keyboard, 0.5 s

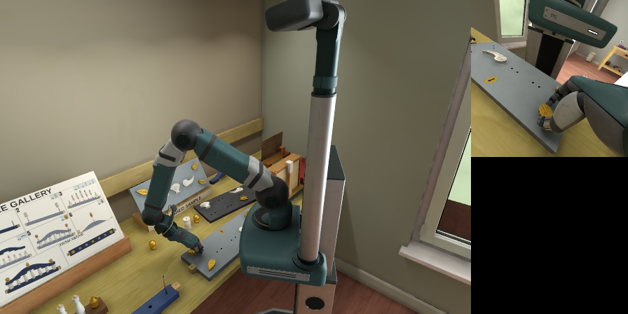R -190 793 844, 19 93 32, 85 1 -52, 15, tips 15 26 124, 15 67 126, 7 44 64. Base. Camera 833, -2 42 91, 100 4 0

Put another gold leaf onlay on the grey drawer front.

> d1 f2 s2 i6 e5 l4 x15
